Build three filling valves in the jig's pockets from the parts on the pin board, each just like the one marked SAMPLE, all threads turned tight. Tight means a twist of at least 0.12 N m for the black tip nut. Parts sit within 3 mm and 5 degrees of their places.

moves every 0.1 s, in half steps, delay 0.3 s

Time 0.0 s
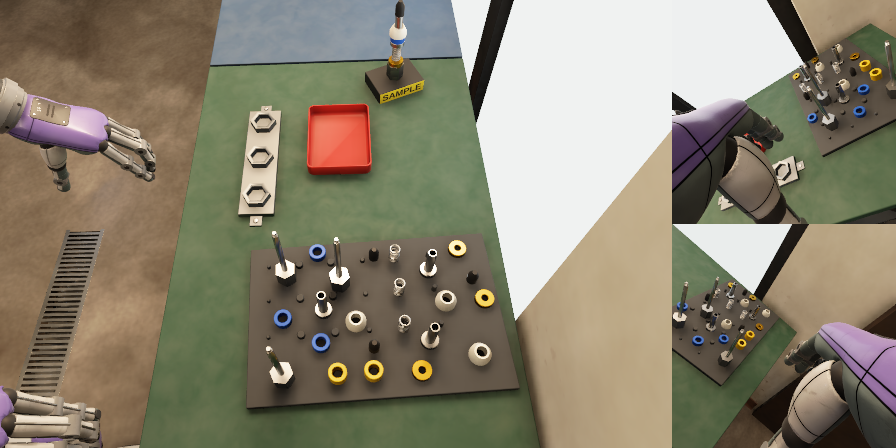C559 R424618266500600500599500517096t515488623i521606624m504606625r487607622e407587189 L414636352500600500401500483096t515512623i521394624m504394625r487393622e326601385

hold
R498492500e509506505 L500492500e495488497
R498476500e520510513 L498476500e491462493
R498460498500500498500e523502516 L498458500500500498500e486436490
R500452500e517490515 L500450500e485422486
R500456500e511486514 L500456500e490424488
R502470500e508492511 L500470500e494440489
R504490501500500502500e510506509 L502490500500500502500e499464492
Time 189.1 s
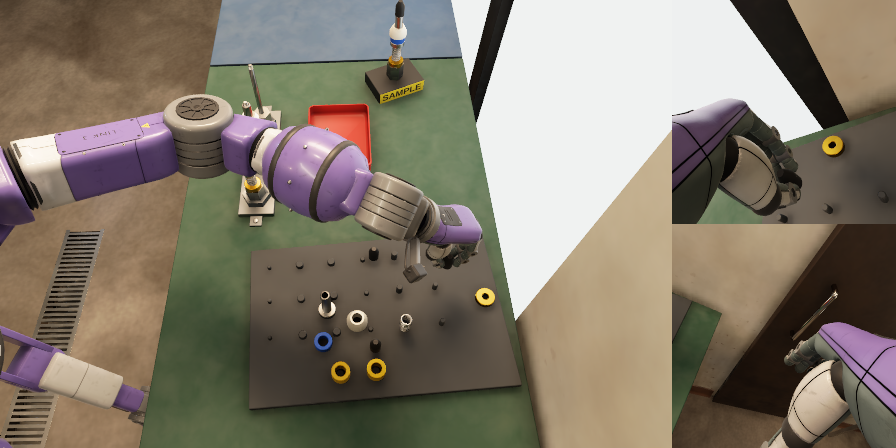C559 R448607245500600500596500470096t515488623i521606624m504606625r487607622e405587185 L536675337501600500406502467010t515466624i523441625m506441625r490459557e448631366

L413440488
L411446489499504504500
L407452487e470474538
L405458488e470474536
L407468487500502502500
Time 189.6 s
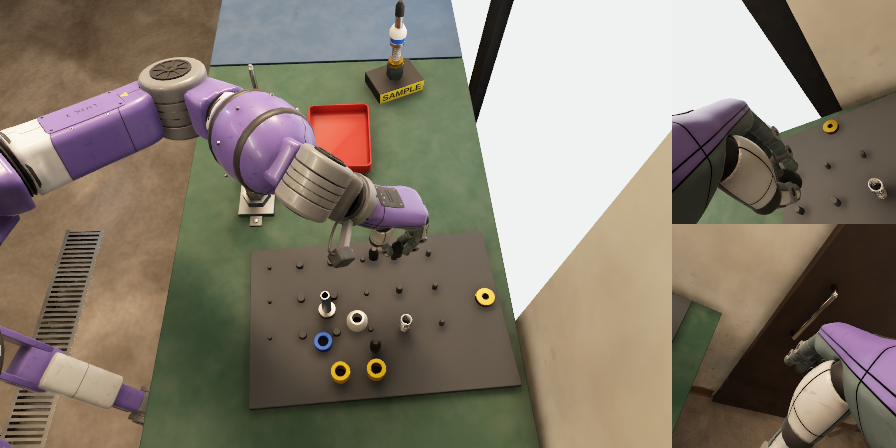C559 R448607245500600500595500470096t515488623i521606624m504606625r487607622e405587185 L514659335501600500405501468010t515466624i523441625m506441625r490457556e439626379

L413476488
L430488492
L452496494
L475500496498502502500
hold
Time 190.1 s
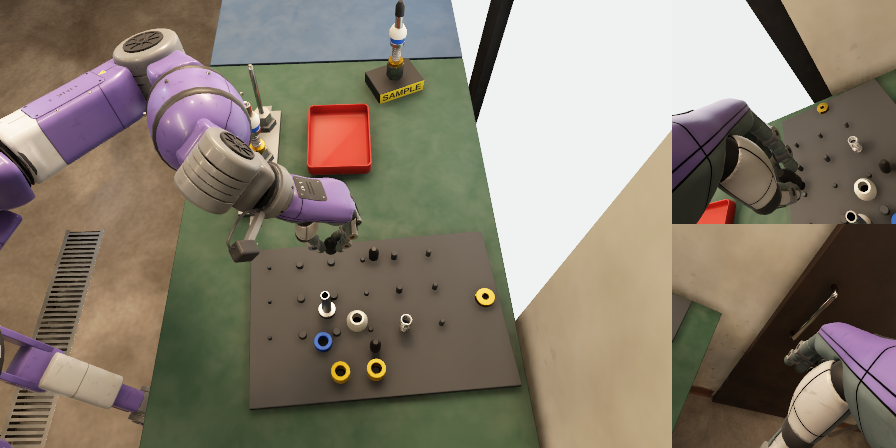C559 R448607245500600500595500470096t515488623i521606624m504606625r487607622e405587185 L490650332501600501405501470010t515466624i523441625m506441625r490457556e431621388

hold
hold
B500500504
B500500514
B500500529
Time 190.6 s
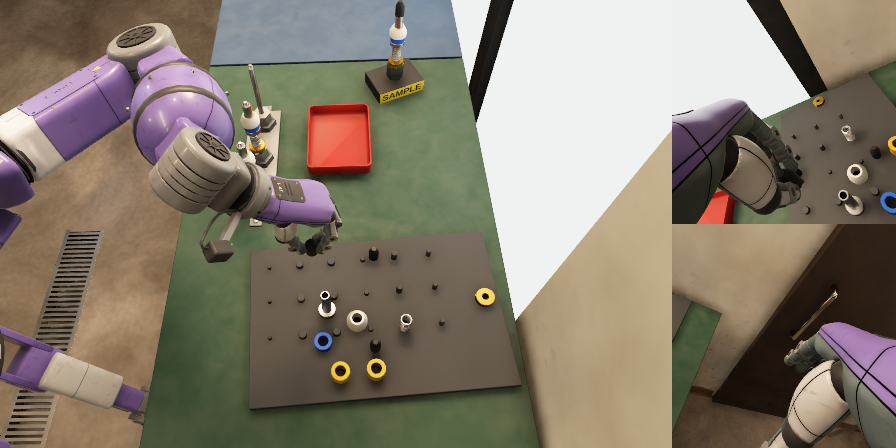C559 R448607245500600500595500470096t515488623i521606624m504606625r487607622e405587185 L486649331500600500404500471010t515466624i523441626m506441625r490457556e429620390

B500500545
B500500557
B500500566
B500500572
B500500573
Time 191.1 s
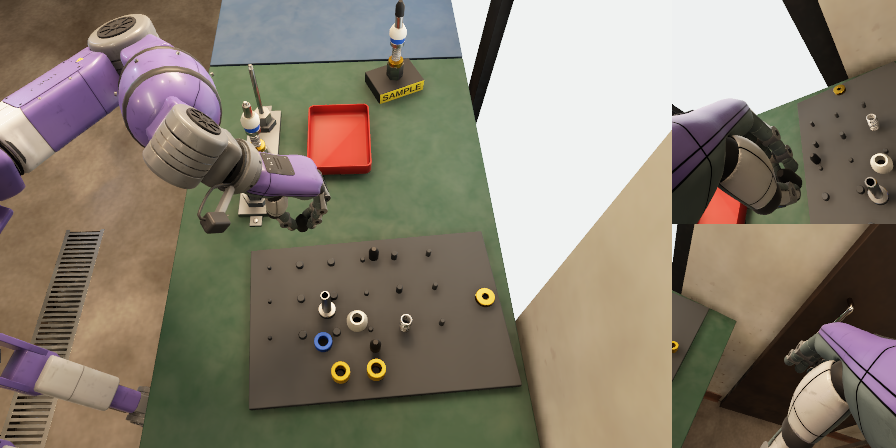C559 R451607254500600500598500480096t515488623i521606624m504606625r487607622e413587189 L481649344500600500408500462010t515466624i523441626m506441625r490457556e421620395

B500500572
B500500567
B500500557
B500500544
B500500531
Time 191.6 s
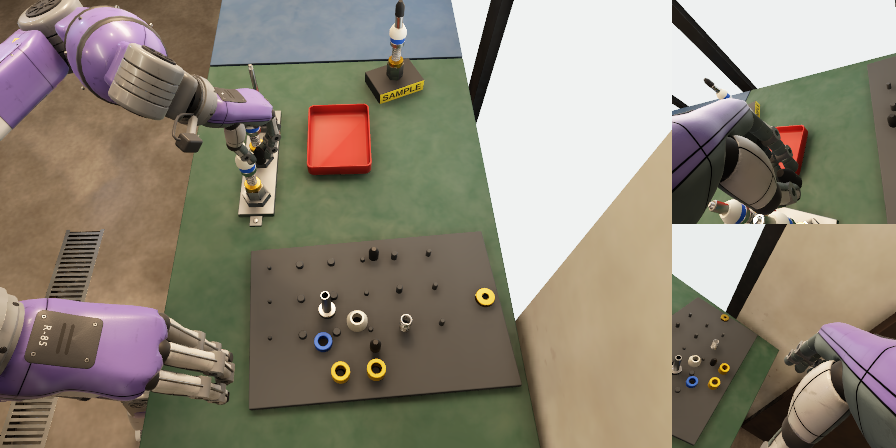C559 R456607281500600500600500506096t515488623i521606624m504606625r487607622e435587208 L462649375500600500421500439010t515466624i523441626m506441625r490457556e391620409

B500500515
hold
hold
hold
hold
